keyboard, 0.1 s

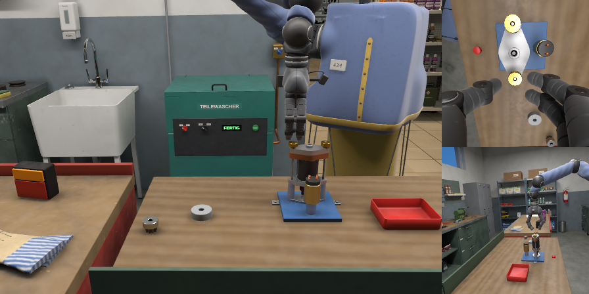R 199 344 1073, 1 100 0, -13 0 -99, 37, tips 0 -33 177, 15 27 178, -15 27 178. Base. Camera 578, -1 34 94, 100 2 0

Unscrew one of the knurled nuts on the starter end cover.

> f6 x1 thumb 0 2 1 index 0 3 2 middle 0 1 1
